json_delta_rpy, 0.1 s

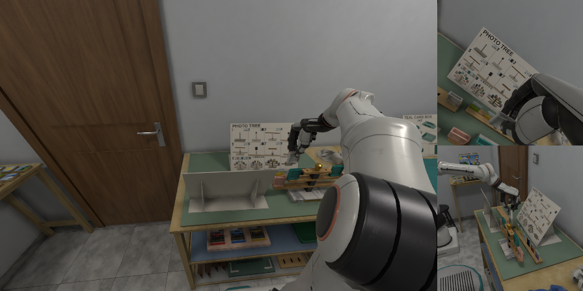R 551 -258 252, 2 -1 -100, 100 -3 2, 7, tips 21 50 176, 34 78 178, 9 79 177, -14 61 80, -31 59 72. Base. Camera 30 147 636, 84 -8 -53, -9 -100 0

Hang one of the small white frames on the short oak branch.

{"arm": {"position": {"x": -9.3, "y": -16.9, "z": 3.9}, "rotation": {"roll": -0.2, "pitch": -0.1, "yaw": -0.4}, "grip": 0.00}}
